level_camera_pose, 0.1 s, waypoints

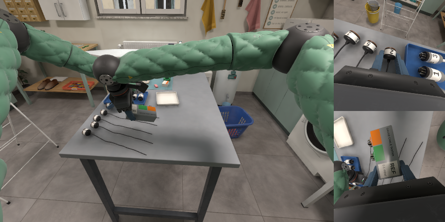R -139 345 493, 14 93 33, 14 31 -94, 55. L -334 476 741, -79 61 1, 0 0 100, 31. Camera 504, 0 57 82, 100 0 0
R465586373514593533514531406055 L417619435421561501500500600031

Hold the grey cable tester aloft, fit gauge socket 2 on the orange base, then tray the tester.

R465586373515593533514531406045 L426615431426565484479500598001
